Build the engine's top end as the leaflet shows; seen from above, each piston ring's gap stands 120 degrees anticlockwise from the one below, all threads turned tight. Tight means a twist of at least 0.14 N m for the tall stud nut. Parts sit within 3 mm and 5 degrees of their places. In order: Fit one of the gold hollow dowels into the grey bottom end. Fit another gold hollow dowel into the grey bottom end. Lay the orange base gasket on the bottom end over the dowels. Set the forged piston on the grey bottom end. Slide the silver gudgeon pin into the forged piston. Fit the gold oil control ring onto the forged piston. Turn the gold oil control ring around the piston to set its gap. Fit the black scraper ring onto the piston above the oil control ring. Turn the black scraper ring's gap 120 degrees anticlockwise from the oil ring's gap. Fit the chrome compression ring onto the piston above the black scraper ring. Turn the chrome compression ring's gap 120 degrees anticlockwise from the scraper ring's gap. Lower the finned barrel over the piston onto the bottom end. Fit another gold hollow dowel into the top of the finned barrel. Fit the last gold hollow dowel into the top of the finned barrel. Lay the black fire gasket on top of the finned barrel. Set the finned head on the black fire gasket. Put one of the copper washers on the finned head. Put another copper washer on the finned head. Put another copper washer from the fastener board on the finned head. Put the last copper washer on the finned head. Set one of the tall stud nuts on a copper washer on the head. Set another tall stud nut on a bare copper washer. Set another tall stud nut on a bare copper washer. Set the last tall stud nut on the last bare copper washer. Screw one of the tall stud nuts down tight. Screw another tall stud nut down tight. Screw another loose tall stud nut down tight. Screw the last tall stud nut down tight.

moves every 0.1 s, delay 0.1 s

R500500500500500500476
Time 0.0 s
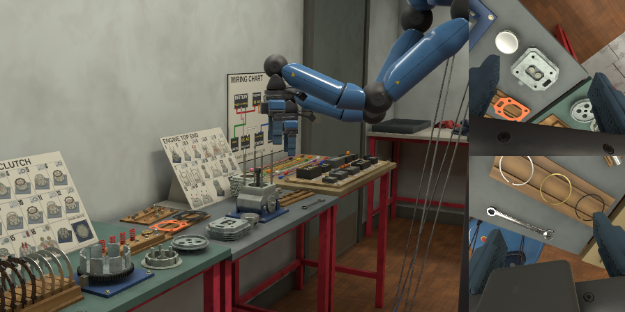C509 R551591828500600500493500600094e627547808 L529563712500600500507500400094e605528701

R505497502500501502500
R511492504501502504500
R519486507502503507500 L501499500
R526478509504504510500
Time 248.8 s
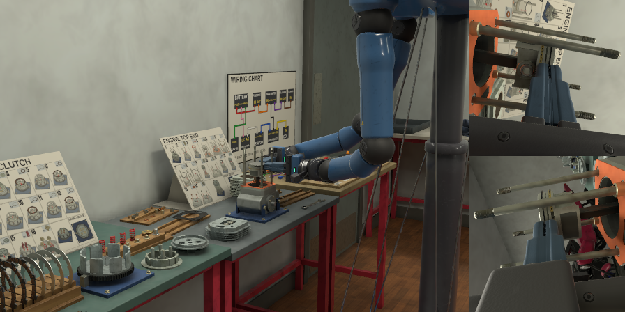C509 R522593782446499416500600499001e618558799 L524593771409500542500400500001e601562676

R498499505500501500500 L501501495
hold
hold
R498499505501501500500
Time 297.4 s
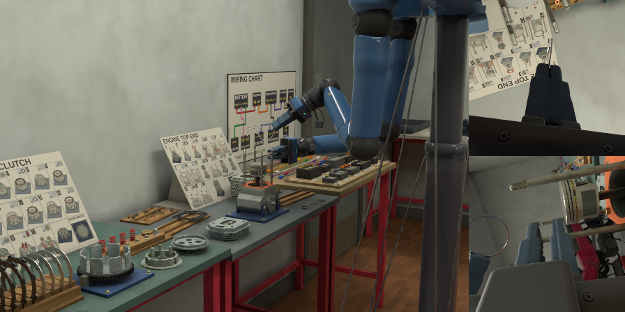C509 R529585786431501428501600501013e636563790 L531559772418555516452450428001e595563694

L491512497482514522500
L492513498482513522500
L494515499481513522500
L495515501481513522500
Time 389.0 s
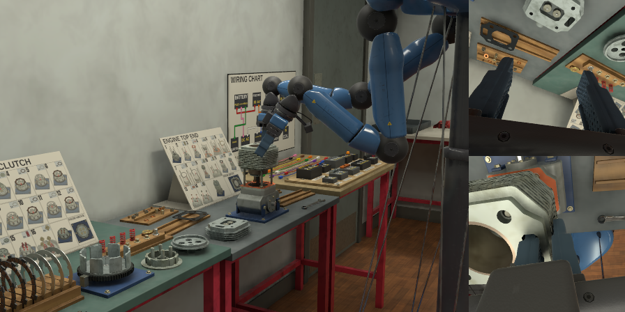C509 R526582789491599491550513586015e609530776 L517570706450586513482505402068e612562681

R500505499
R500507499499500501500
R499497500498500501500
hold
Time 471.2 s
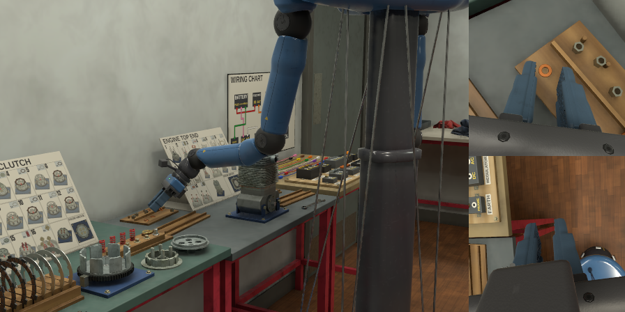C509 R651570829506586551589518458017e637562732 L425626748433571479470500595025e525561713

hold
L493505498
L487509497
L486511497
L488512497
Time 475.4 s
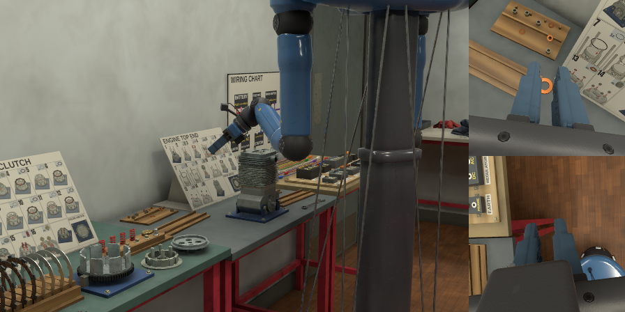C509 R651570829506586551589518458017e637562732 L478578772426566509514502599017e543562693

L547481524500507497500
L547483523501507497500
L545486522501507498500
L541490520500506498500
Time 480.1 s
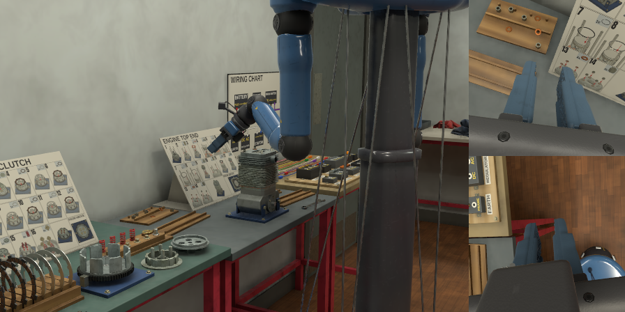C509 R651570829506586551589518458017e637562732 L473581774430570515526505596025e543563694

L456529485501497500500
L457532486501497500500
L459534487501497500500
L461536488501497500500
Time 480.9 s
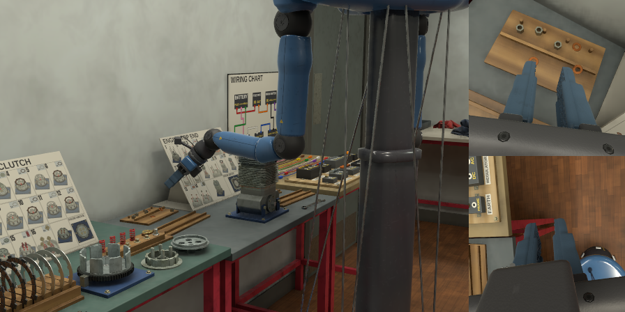C509 R651570829506586551589518458017e637562732 L437611761430571511518503598025e538563703

L484532497502497500500
L491522499502498500500
L497512500
hold
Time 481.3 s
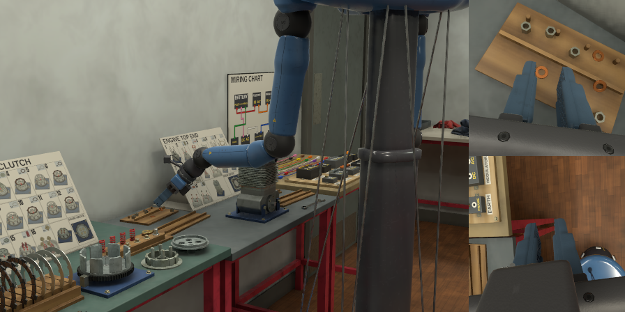C509 R650570829506586551589518458017e637562732 L429625760430571509513500599025e532562708

hold
hold
L500500500
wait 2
L499500500
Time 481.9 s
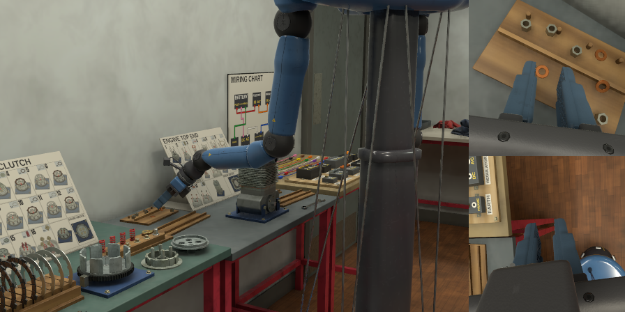C509 R650570829506586551589518458017e637562732 L429626760430571509513500599025e531562708

hold
L500500500
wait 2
L494505500
L488510500
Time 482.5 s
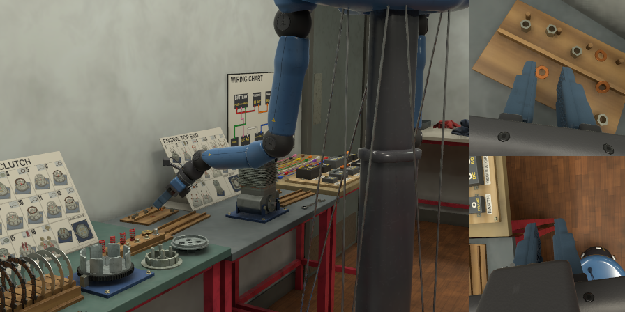C509 R651570829506586551589518458017e637562732 L429626760430571509513500599025e531562708

L487511500500499499500
L489511500
L493511500
L497509500
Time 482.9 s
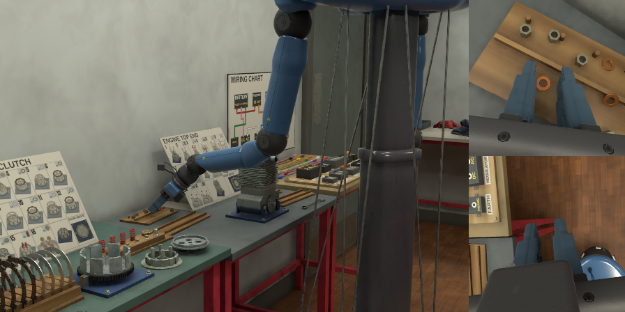C509 R650570829506586551589518458017e637562732 L423631760430571509512500599025e526561712

L500506500
L501503500
L500501500
L500501500
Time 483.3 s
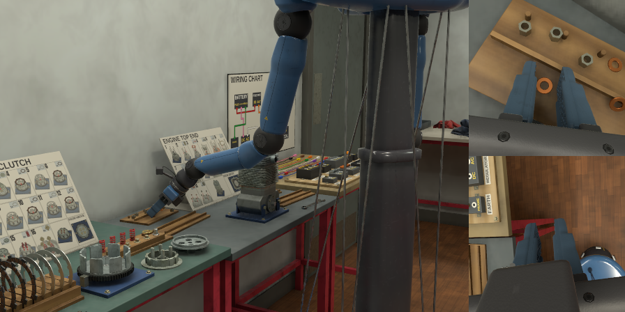C509 R651570829506586551589518458017e637562732 L423634760430571509512500599025e524561713

hold
L500501500499500500497
hold
L500501500500500500500
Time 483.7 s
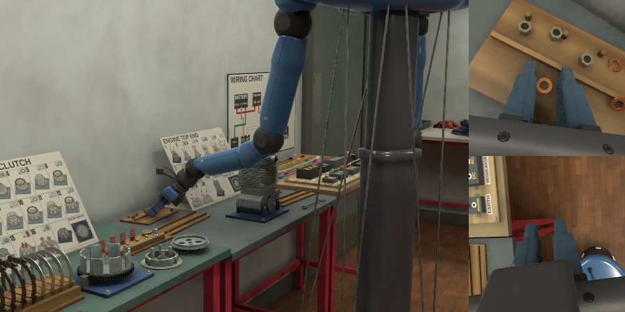C509 R651570829506586551589518458017e637562732 L423634760430571508512500599025e524561713

hold
L500501499500500500497
hold
L500501500500500500497
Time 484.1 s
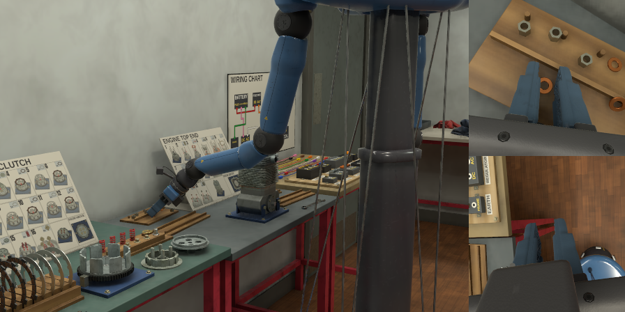C509 R651570829506586551589518458017e637562732 L423634760430571508512500599017e524561713

hold
L500501500500500499497
hold
L500501499500500500500
hold
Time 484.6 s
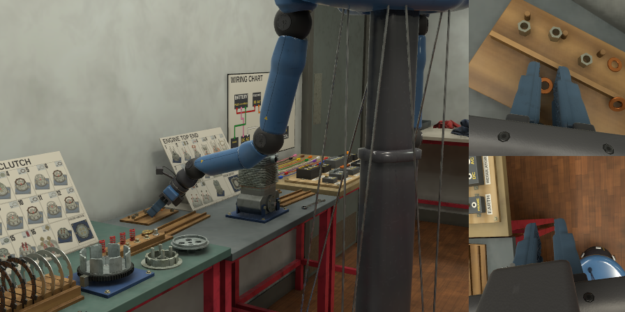C509 R651570829506586551589518458017e637562732 L423634760430571509512500599017e524561713

hold
L500490500500500500491
L502478499500500500491
L508465498499502500492
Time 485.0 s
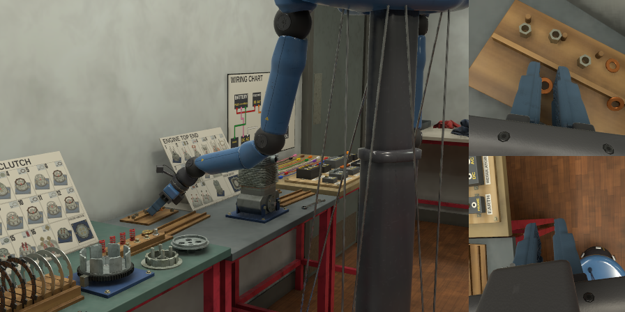C509 R650570829506586551589518458017e637562732 L423631760430571509512500599017e525561712

L517458496497504500500
L526455496497505500500
L533456497498505500500
L538458498498504501500
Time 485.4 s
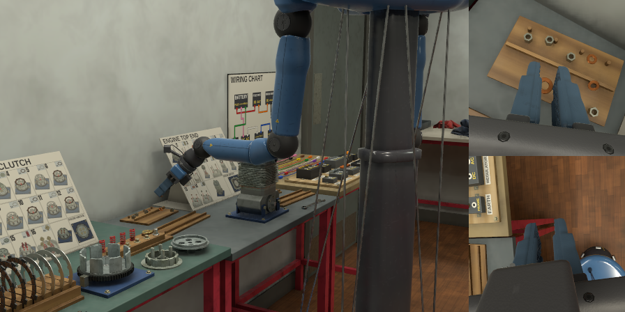C509 R650570829506586551589518458017e637562732 L430615759431571510517503598017e535563706

L541461499498504501500
L544464500498503501500
L545466501499503501500
L547468502499503501500
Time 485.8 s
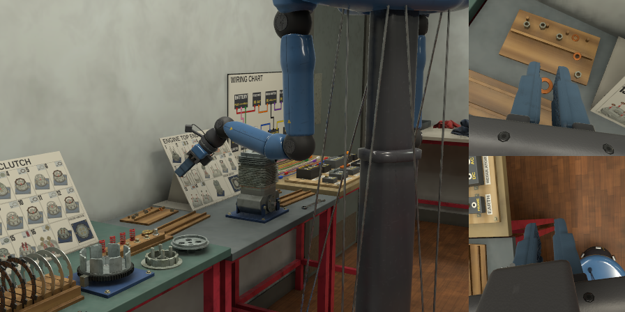C509 R651570829506586551589518458017e637562732 L451596758430571512523506597017e546563696

L548470502
L549472502500502500500
L550473503500502501500
L550475504500502501500
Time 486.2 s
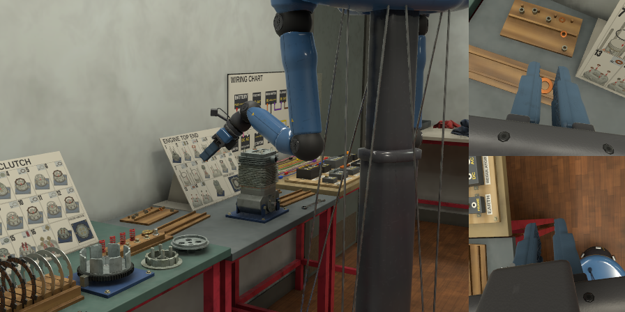C509 R651570829506586551589518458017e637562732 L473582759430570514527507596017e551561684

L551477504501502500500
L552478504501502500500
L553480505501502500500
L551484505502501499500
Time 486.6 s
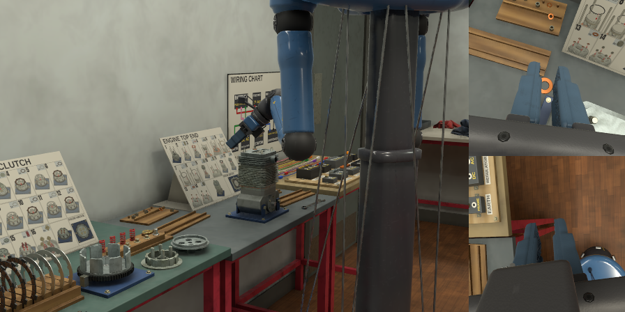C509 R651570829506586551589518458017e637562732 L496572761430569517530507595017e544559676

L548489505502501499500
L541496506502501498500
L533503506503501497500
L520511503503500497500
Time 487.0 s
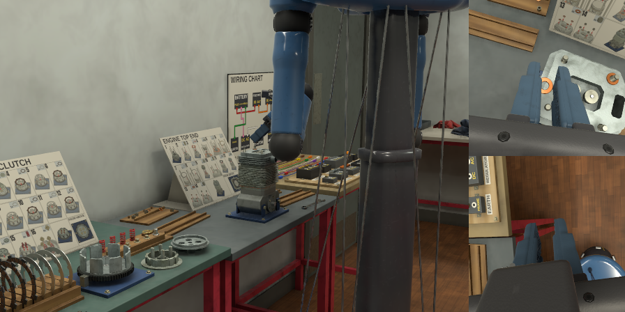C509 R651570829506586551589518458017e637562732 L515568763432570521532503595017e535560681

L508515501
L501510501
L500504500
hold
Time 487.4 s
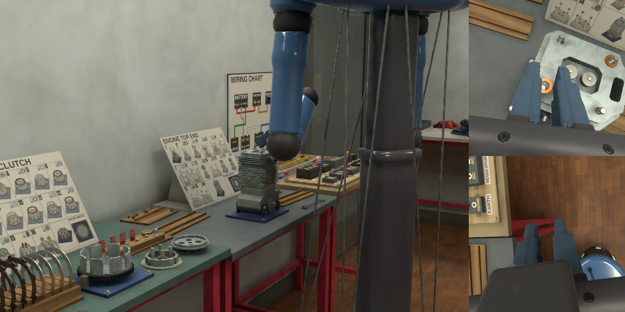C509 R651570829506586551589518458017e637562732 L519573764433571522532500595017e533560680

hold
L500499501
hold
L500501500
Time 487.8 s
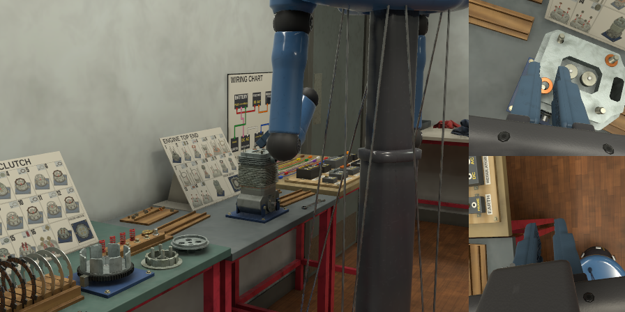C509 R651570829506586551589518458017e637562732 L519573764433571523532500595017e533560680

L500503499
L500505499
L500507500
L501506500
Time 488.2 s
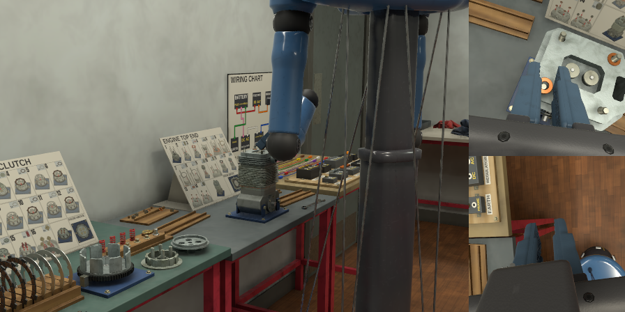C509 R651570829506586551589518458017e637562732 L519575764433571523532500595017e533560680

L501504500
hold
hold
hold
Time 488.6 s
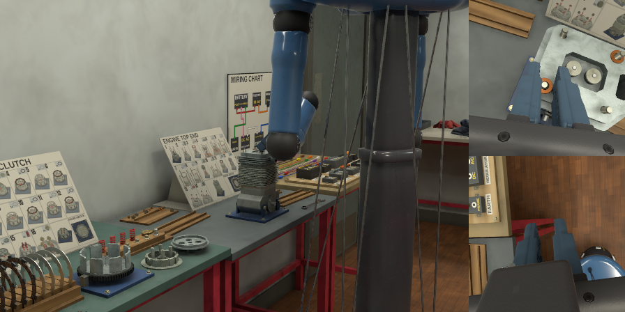C509 R651570829506586551589518458017e637562732 L519576764433571523532500595017e533560679

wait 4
L500501500
L500502500
L500503500
L500503500
hold
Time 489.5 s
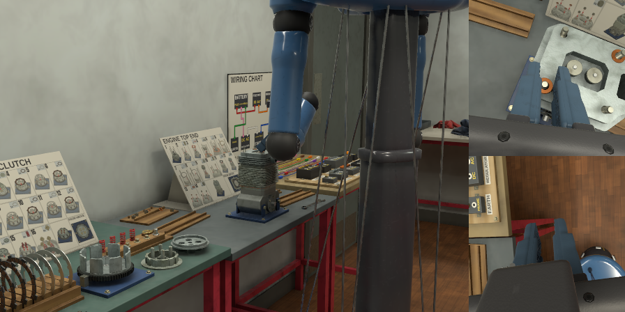C509 R651570829506586551589518458017e637562732 L519577764433571523532500595017e532560679

hold
hold
L500500500500500500510
L500500500500500500508
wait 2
